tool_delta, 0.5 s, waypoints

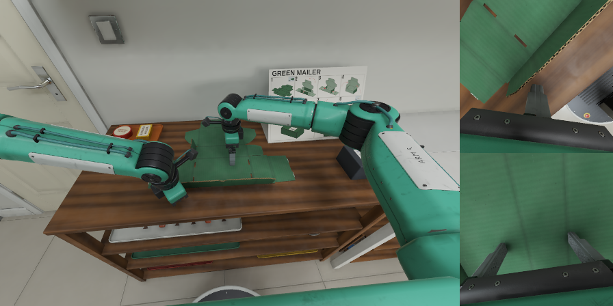R 5 513 520, 0 100 0, -8 0 100, 109. L -165 495 302, -1 98 19, 60 15 -78, 0. Base. Head -5 45. Camera 527, 0 71 71, 100 0 0

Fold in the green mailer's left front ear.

R500499508500500500501 L507476506500499483500 B500500500
